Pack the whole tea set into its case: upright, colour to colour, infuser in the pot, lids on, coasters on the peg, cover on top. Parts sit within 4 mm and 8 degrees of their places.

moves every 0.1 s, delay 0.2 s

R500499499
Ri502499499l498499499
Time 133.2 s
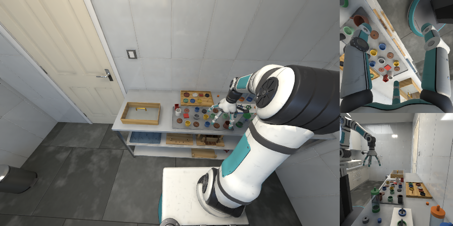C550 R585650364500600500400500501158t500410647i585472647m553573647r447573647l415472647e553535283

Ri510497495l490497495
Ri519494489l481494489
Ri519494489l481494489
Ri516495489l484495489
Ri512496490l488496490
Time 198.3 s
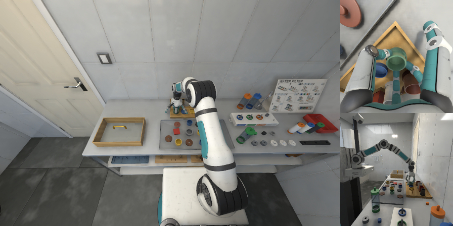C550 R514695419500600500510500600042t500471646i589471645m517524646r483524646l403469642e529576335

hold
Rt500511496m494491496r507492496l498499499
Rt500504499m498497499r502497499l499500500
Rt500499500m500501500r499500500
Rm500501500r499501500l501500501
Rm500501500
Rt500499500m501501500r500501500
Rt500497500i502500499m502503500r498502500l498500499
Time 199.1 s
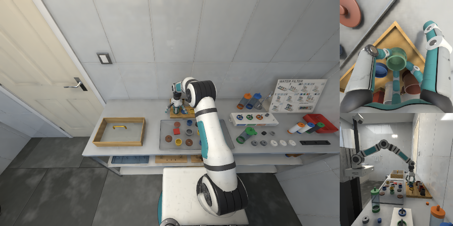C550 R514695419500600500510500600046t500469646i589471645m518525646r481525646l403469642e529576335

Rt500496500m503503500r498503500
Ri504499498l497499498
Ri513496493l493497494
Rt500499500i516494490m501501500l491497493
Ri515495490l493498495
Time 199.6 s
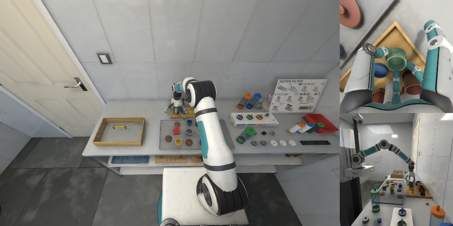C550 R514695419500600500510500600052t500466646i591471644m520528647r480528646l401468641e529576335

Rt500499500i511496491r500501500l489496490
Ri508497494l492497493
R500497499
R500488499l496499497
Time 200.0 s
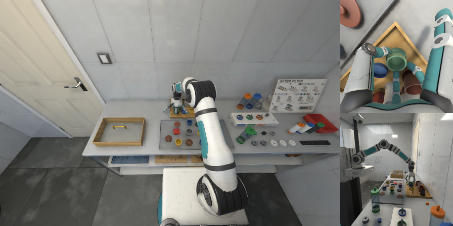C550 R514695419500600500510500600054t500465646i607465634m521529647r479528646l394466636e529576335

R503479497500499500500t500498500i502500499m501502500r499501500
R512478486500498500500i501500499
R523484474500497500500m501501500l499500499
R530490466500496500500
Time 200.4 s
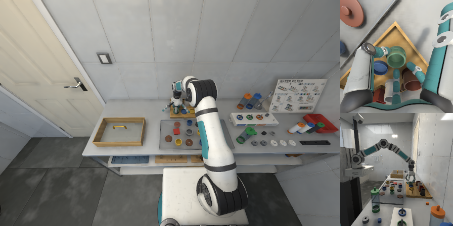C550 R514691419500600500509500600055t500464646i612463630m521529647r479529646l388463630e530573333

R533494462500495500500i503499497
R533498461499495500500
R533500461499495500500i504499496
R531503464500495500500i503499497
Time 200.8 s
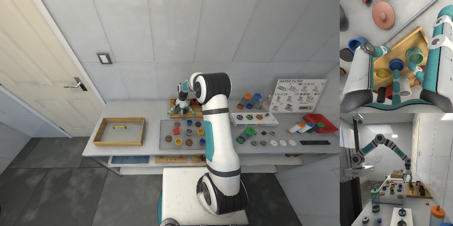C550 R525686405500600501503499600058t500463646i610464632m522530647r478530646l389464631e535561325

R528505468500496500500
R520505477499497500500
R512505486
R506504493
